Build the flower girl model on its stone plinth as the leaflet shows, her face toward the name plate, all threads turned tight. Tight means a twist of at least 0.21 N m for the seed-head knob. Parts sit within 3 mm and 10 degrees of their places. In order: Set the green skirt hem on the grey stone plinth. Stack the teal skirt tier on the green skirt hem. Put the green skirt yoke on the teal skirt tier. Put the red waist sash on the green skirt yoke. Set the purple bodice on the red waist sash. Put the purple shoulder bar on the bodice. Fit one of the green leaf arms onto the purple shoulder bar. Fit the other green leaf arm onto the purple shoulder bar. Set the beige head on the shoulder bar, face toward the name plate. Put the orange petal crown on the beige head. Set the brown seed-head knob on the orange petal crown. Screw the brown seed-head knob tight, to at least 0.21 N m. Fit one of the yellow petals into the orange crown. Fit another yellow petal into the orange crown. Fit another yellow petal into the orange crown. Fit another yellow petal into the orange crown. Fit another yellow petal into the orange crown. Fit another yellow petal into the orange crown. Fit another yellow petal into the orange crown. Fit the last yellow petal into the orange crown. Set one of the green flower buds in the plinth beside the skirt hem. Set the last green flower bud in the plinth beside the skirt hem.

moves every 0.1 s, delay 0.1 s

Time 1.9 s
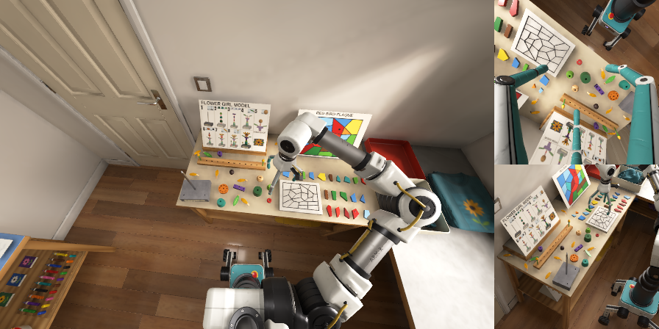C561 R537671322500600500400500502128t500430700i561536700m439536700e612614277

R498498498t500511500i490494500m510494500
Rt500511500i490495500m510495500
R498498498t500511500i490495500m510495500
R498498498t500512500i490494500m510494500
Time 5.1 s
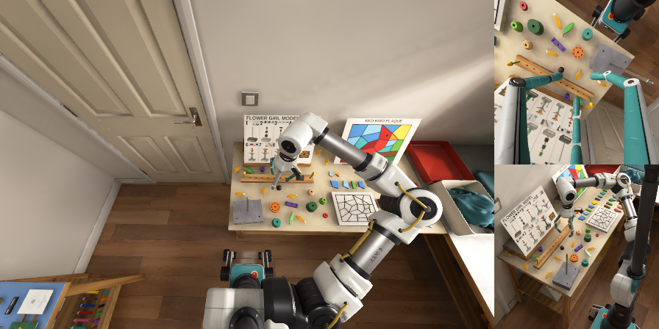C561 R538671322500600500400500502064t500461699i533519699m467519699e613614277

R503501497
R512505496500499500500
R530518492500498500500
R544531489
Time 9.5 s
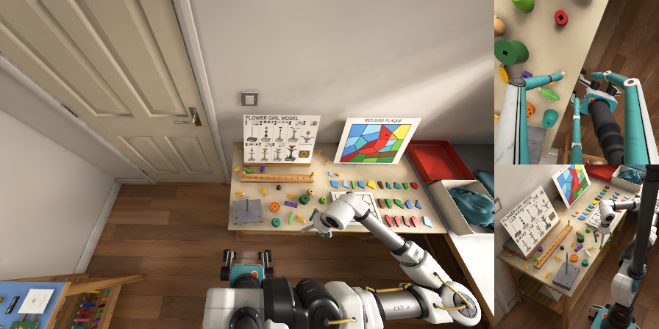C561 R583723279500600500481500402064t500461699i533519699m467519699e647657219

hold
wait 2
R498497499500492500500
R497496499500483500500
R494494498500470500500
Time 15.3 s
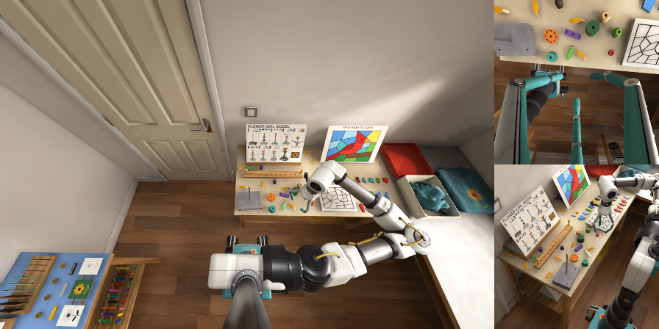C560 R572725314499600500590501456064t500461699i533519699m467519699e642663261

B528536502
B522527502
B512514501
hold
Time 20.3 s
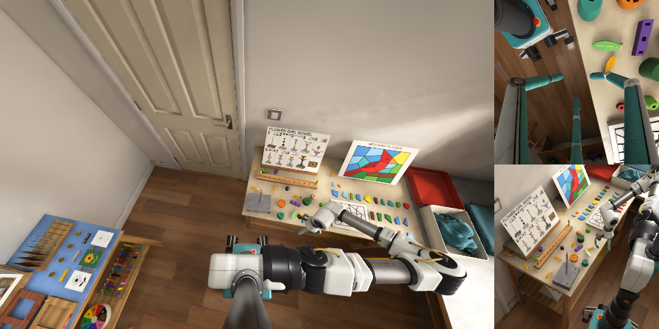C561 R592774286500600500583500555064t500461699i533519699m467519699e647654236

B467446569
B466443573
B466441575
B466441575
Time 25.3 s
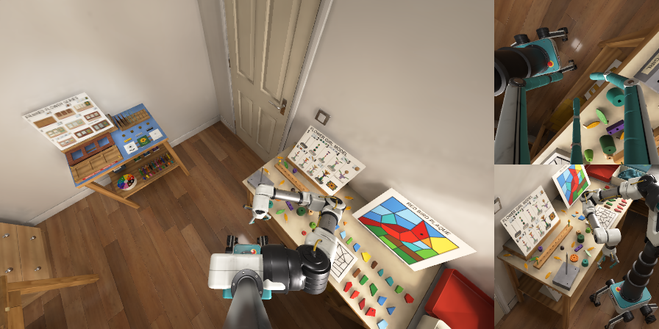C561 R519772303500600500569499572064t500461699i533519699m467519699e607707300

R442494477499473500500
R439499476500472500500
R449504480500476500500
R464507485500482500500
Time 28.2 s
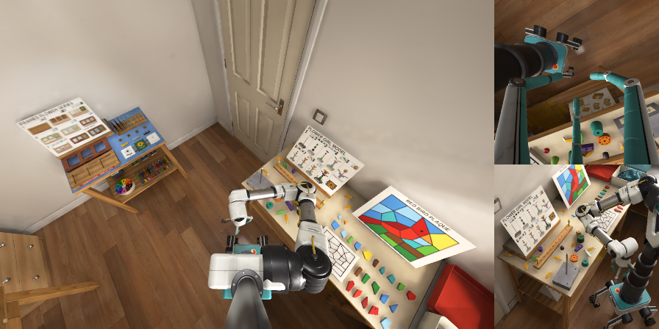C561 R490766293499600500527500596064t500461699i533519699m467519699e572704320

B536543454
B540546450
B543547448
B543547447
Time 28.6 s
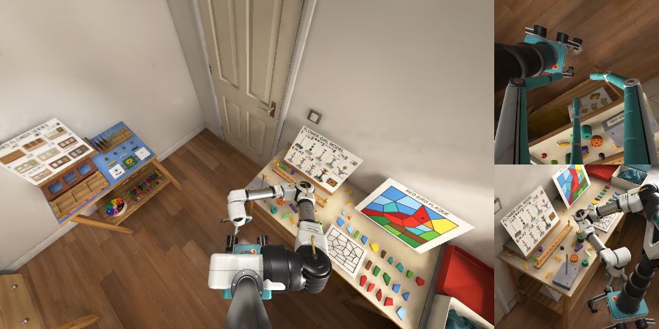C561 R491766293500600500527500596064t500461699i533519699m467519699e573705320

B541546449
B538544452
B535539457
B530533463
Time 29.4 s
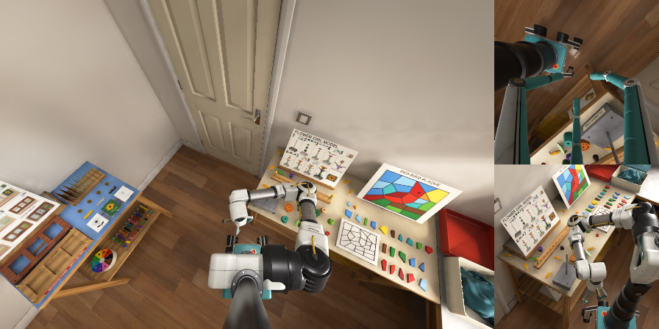C561 R495766292500600500527500596064t500461699i533519699m467519699e579704318

hold
hold
hold
hold
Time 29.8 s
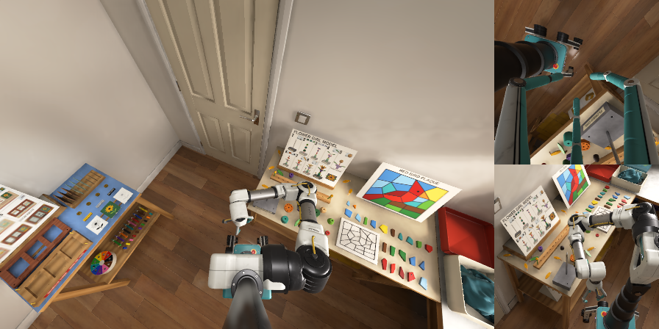C561 R493766292500600500527500596064t500461699i533519699m467519699e577704319

R499499499
R506497500500503500500
R517495502500505500500
R540495506500508500500
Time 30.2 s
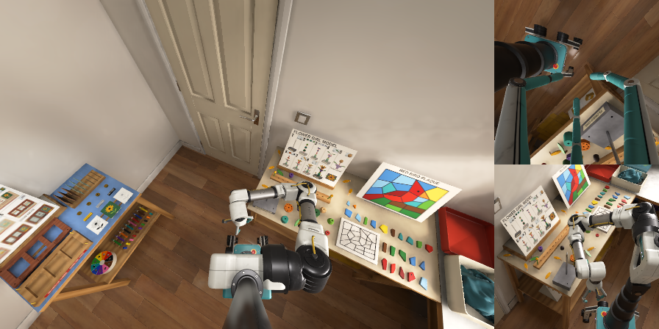C561 R494766292500600500527500596064t500461699i533519699m467519699e577704319

R560496509500510500500
R574498511500511500500
R578499512500511499500
R578500512500510499500
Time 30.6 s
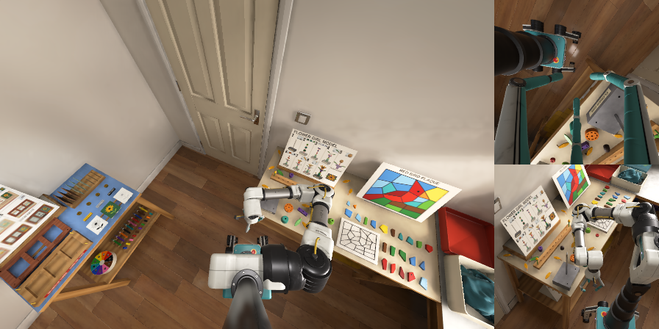C561 R512765295499600500538500592064t500461699i533519699m467519699e600699312

R577501512500510499500
R576502511500510499500
R576503511500510499500
R576503512500509500500
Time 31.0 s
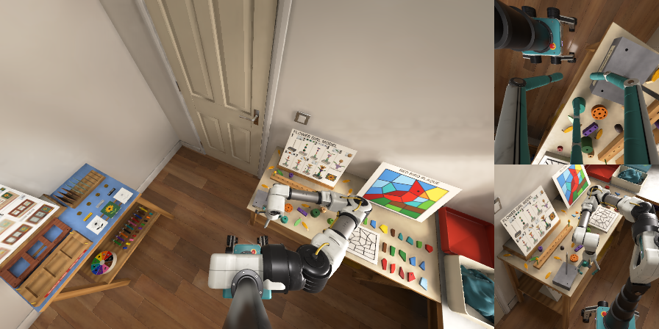C561 R540765300500600500550500587064t500461699i533519699m467519699e627687291

R577504512501509500500
R578504512501509499500
R577505511500509499500
R577505512500510499500
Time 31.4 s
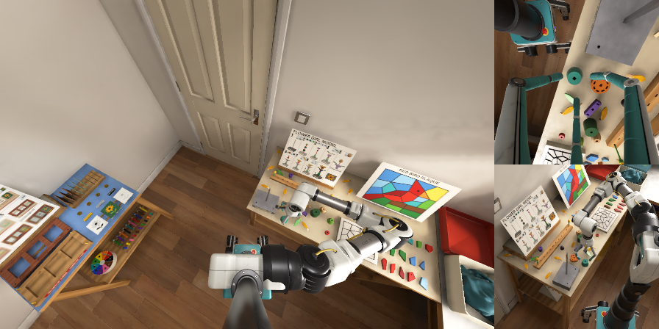C561 R567767305500600500559500581064t500461699i533519699m467519699e643673265

R577506512500510500500
R577507512501511500500
R575507512501511500500
R565508510501510499500
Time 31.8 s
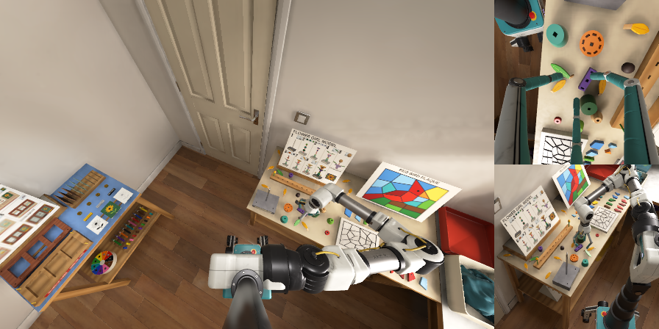C561 R595770309500600499569501573064t500461699i533519699m467519699e647662247

R551508508501509499500
R532507504501507499500
R516505501
R506502500500502499500
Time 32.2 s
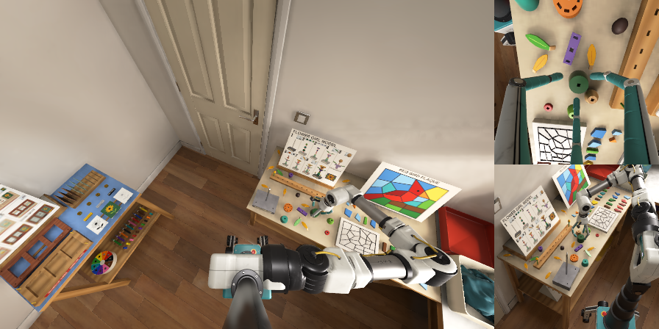C561 R614773313500600500577500564064t500461699i533519699m467519699e647658241

hold
hold
hold
hold
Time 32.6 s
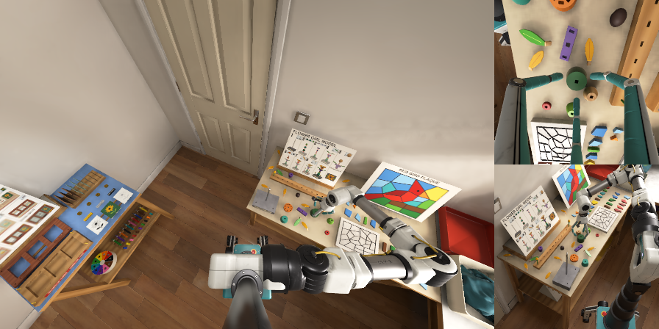C561 R616774313500600500578500563064t500461699i533519699m467519699e647658241

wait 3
R500512499
R501525498500501501500
R501529498
R500522498
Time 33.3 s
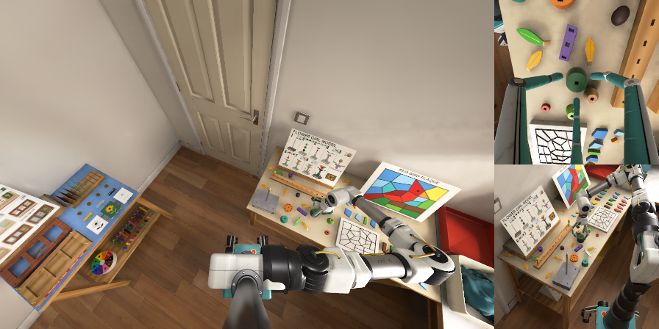C561 R617778313500600500578500563064t500461699i533519699m467519699e647660243

R499511499
hold
hold
hold
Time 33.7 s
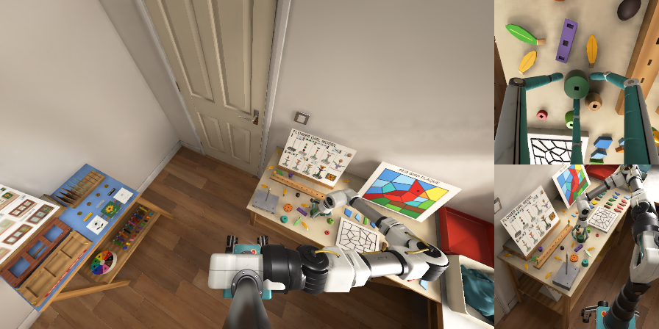C561 R617784313499600500578501562064t500461699i533519699m467519699e647662245

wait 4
R499498499
hold
hold
Rt500506500i495497500m505497500
Rt500511500i491495500m509495500
Rt500504499i495497499m505497499
Rt500501500i499500500m501500500
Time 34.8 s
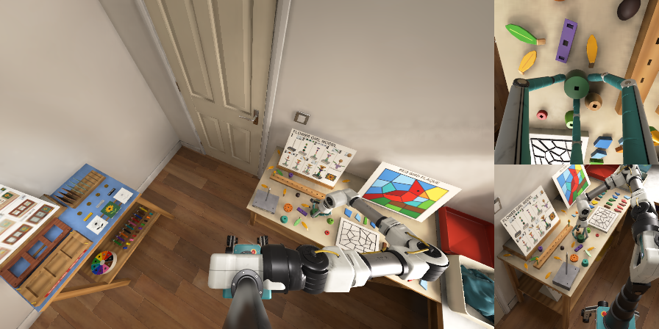C561 R617784313499600500578501562051t500468700i528516700m473516700e647662245

Rt500504499i496497499m504498499
Rt500509499i490494498m510494498
Rt500513497i485491496m515491496
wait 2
Rt500511498
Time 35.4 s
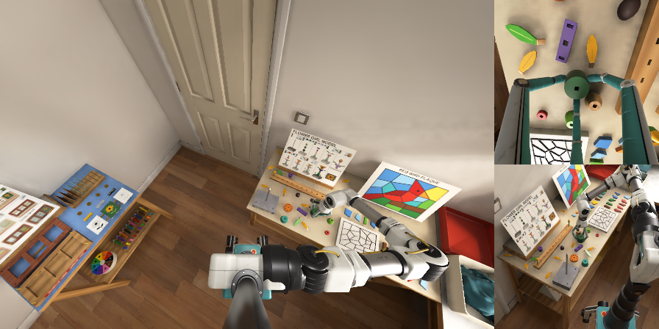C561 R617784313499600500578501562048t500470699i526516699m474515699e647662245

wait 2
R499490500
R496480500
R484462503500498500500
R469448506500497500500
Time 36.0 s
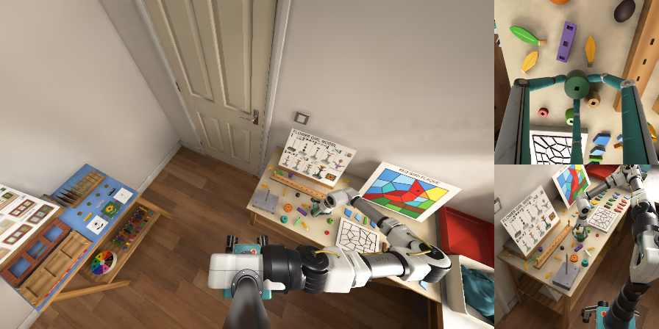C561 R616780313499600500578501562048t500470699i526516699m474515699e647661244

R458440509500497500500
R451440510500497500500
R447442511500497500500
R445444512500497500500
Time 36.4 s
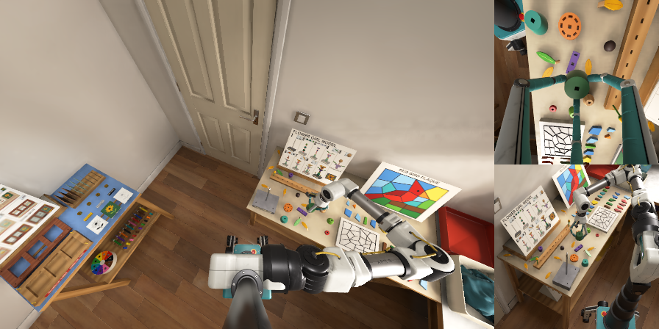C561 R602760316499600500576500565048t500470699i526516699m474515699e647659244

R443446512499497500500e496509537
R443447512499497500500
R442448512500497500500
R441449512500497500500
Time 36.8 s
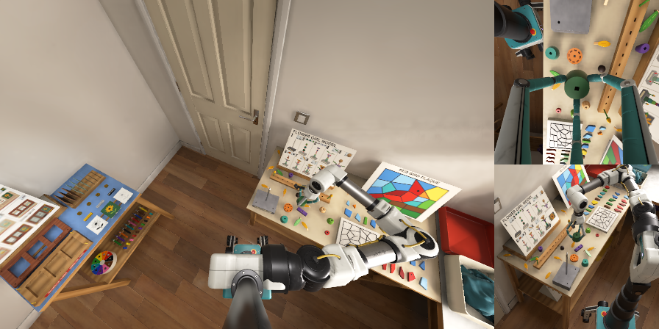C561 R582740321500600500573500568048t500470699i526516699m474515699e645662257

R440451512m514493496
R439452513499497500500
R437453513
R436455513500497500500
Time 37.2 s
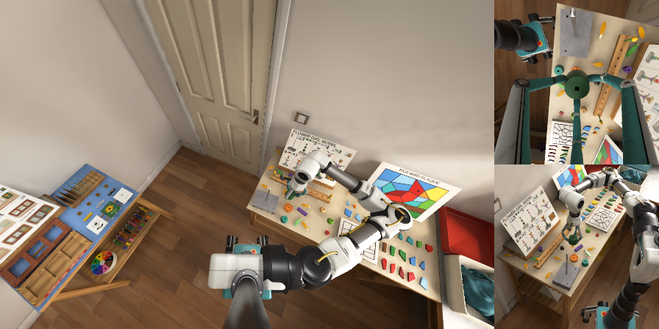C561 R561723326500600500571500570048t500470699i527516699m474516699e638665279

R437460512500497500500e458484561
R440468511500497500500e459477552
R454482508500497500500e468483536
R470495505e482494519
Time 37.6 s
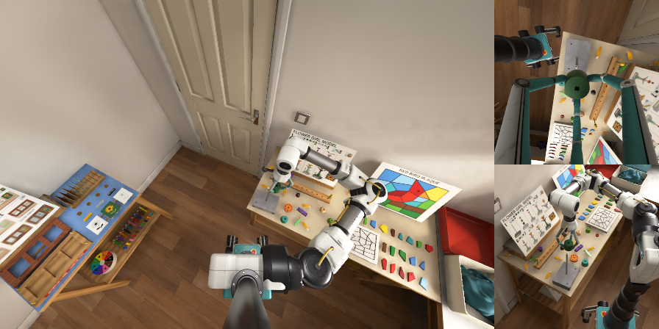C561 R540710330500600500568500573048t500470699i527516699m475516699e623660303

R486505502
R495508500
R498507499
hold
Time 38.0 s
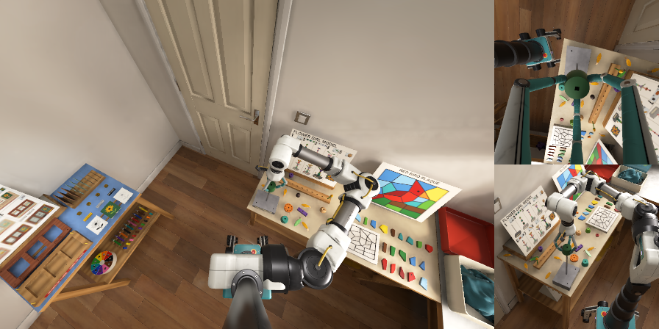C561 R535712331500600500568500574048t500470699i527516699m475516699e618659309

hold
hold
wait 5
R499501498
R499504497500500501500
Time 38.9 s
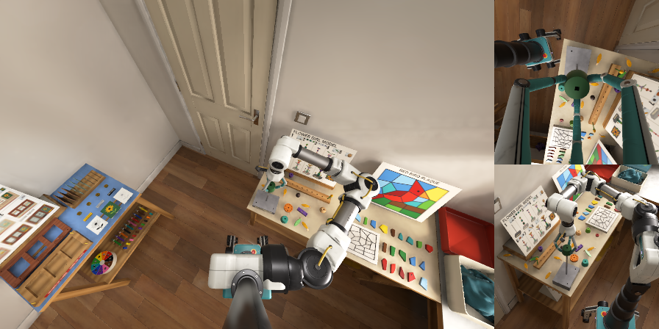C561 R535712331499600500567501574048t500470699i527516699m475516699e618660309

R499508497
R499510498
R499511499
R499512499t500510498i485492496m513491497
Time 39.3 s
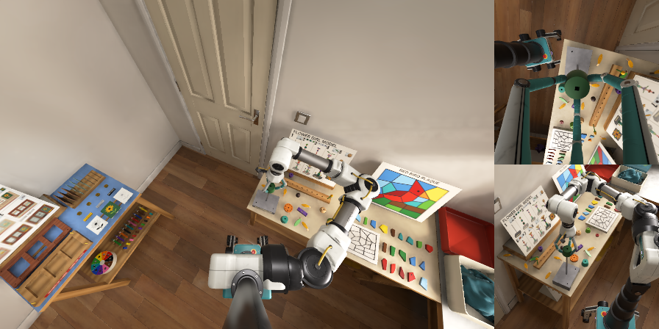C561 R535716331498600500567501574048t500470699i527516699m475516699e618661308

R499508499
hold
hold
R499497499500501499500
R499495500
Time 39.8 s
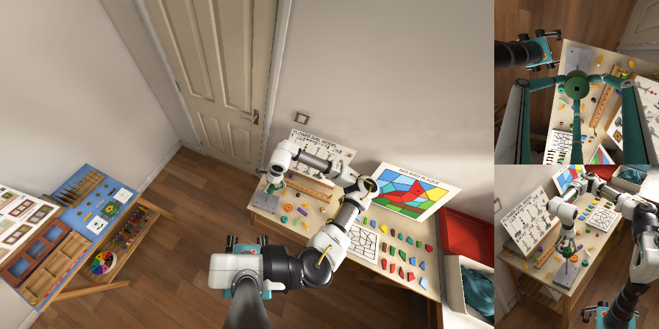C561 R535718331498600500567501574048t500470699i526516699m474515699e619663308

R499494500499501500500
R499496499
R499500499i486490496m515492496
R499503499
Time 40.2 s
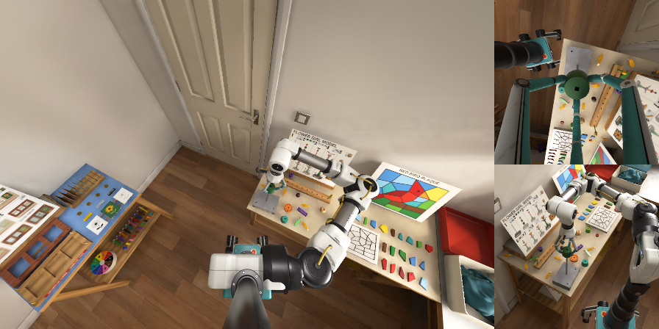C561 R535717331499600499568502573048t500470699i526517699m474515699e619662308

R498505499
R499505499
hold
hold
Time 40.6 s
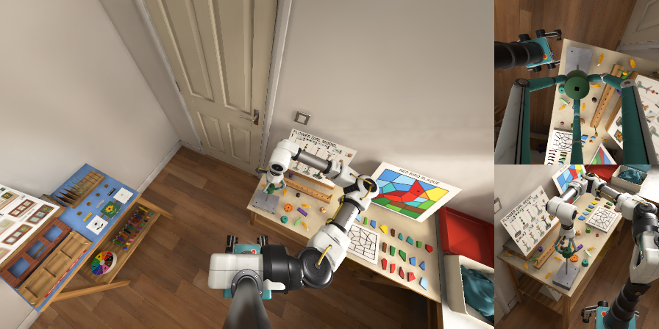C561 R535718331499600499568502573048t500470699i526516699m474516699e619663308

hold
R498495499
R498488499
R498485499
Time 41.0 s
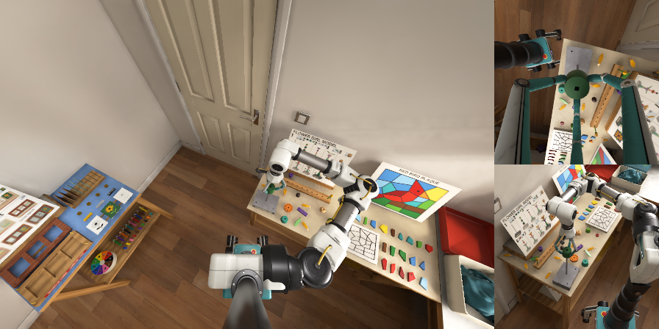C561 R535718331499600499568502573048t500470699i526516699m474515699e619663308

R499486498
R499491498
hold
hold
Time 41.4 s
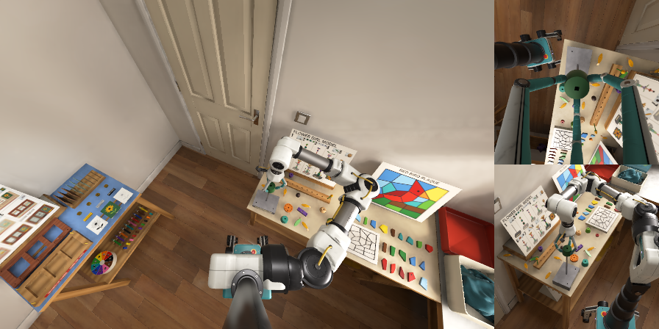C561 R535714331498600499568502573048t500470699i526516699m474515699e618661308

hold
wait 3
R499500500501496500500
R499501500501493501500
R499505500
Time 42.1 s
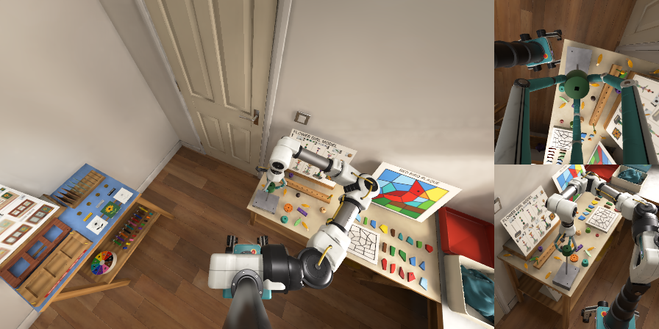C561 R535714331498600499566501575048t500470699i526516699m474515699e618661308

R498508499500497500500
R498511499500499499500
R498511499
R498508499
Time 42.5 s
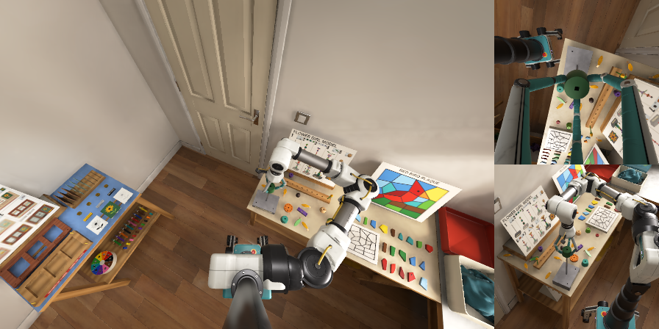C561 R535717331499600499563501577048t500470699i526516699m474516699e618662308

hold
hold
hold
R499498499
R499495499
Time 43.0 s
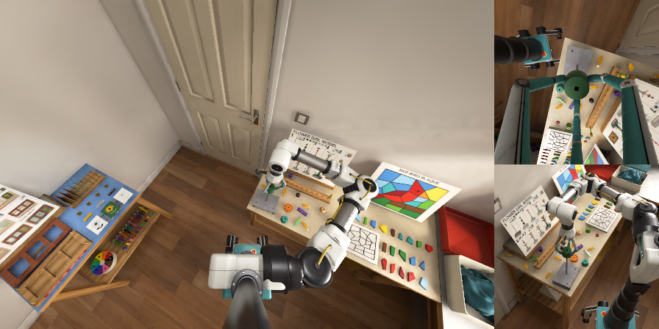C561 R535718332499600500563501577048t500470699i526516699m474515699e618663308

R499495499
hold
R499500499
R499503499
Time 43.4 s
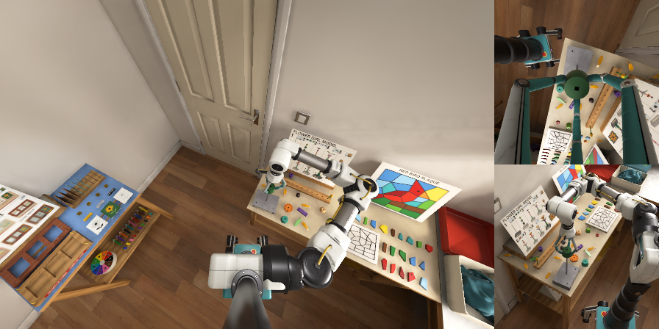C561 R535717331499600499563501577048t500470699i526516699m474515699e618663308

R499505499
R499505499
Rm514493497
hold
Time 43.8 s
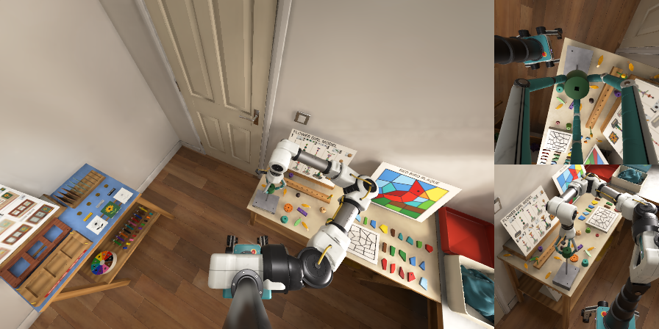C561 R535719332499600499563501577048t500470699i526516699m474515699e619663308

hold
hold
R499507499500504500500t500509498i488492497m513494497
R499517500498507500500t500508498i489493497m511494497
